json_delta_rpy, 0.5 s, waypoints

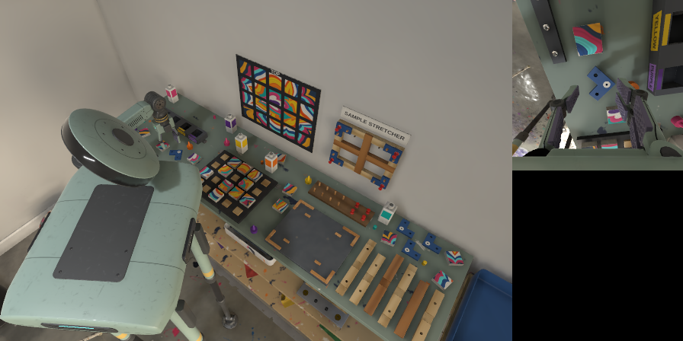R 674 120 83, -1 -1 -100, 71 -71 0, 62. Base. Camera -377 -422 1162, 63 8 -77, 7 -100 -4

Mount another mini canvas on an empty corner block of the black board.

{"arm": {"position": {"x": 110.8, "y": 155.9, "z": -0.9}, "rotation": {"roll": 0.6, "pitch": -0.3, "yaw": -8.1}}}
